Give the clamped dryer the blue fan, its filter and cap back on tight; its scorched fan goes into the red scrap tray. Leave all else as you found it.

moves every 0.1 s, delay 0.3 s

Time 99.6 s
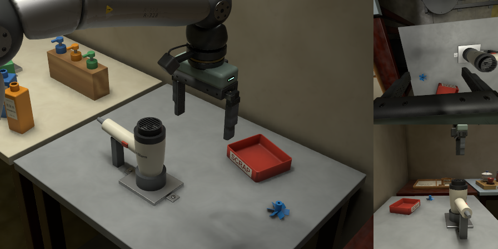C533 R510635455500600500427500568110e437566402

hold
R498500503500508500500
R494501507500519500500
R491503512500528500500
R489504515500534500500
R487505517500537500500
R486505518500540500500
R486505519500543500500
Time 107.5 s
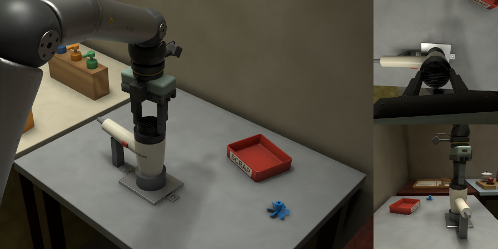C533 R483661492500600500586500449055e449574413

hold
R500500500500500500513
hold
hold
hold
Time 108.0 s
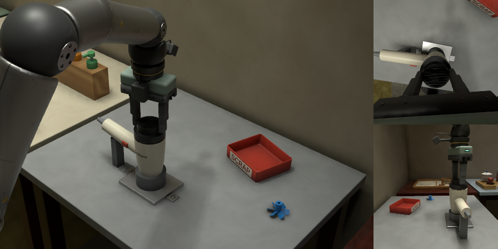C533 R483661492500600500589500455060e451574411

R500500500500503500500
R500500500500519500500
R500500500500536500500
R500500500500547500500
R500500500500552500500
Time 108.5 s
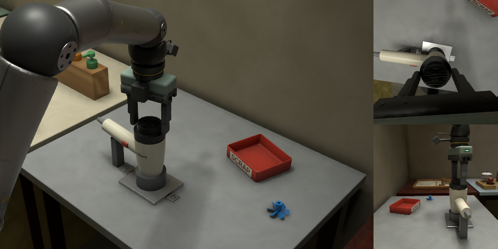C533 R483661492500600500583500444068e451574412

R500500500500554500500
R500500500500554500500
R500500500500554500500
R500500500500554500500
R500500500500554500500
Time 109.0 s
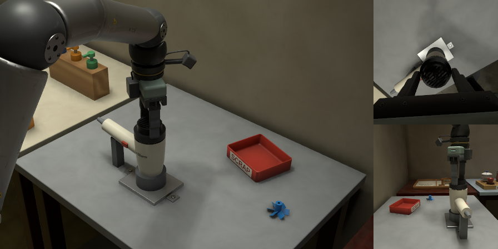C533 R483661492500600500510500401068e446573414

R500500500500554500500
R500500500499553500500
R500500500500554500500
R500500500500554500500
R500499499500554500500
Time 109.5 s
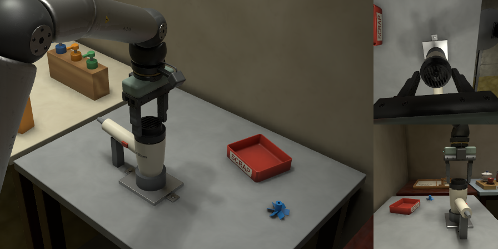C533 R483661492500600500414500449068e442572417

R500500500500554500500
R499500500500554500500
R500500500500554500500
R500500500500554500500
R500500500500554500500
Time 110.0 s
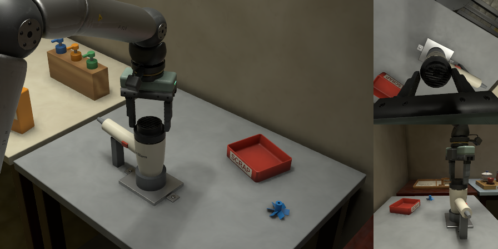C533 R483661492500600500408500540068e437572419

R500501500500554500500
R500501500500554500500
R500500500500554500500
R500500500500554500500
R500500500500554500500
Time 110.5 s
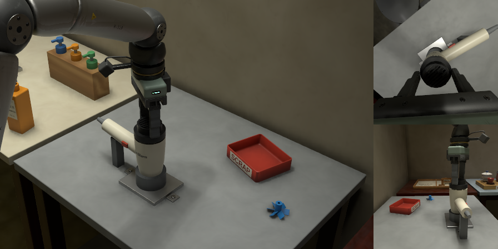C533 R483661491500600500488500599068e434572422

R500500500500554500500
R500500500500554500500
R500500500500554500500
R500499500500554500500
R500499500500555500500
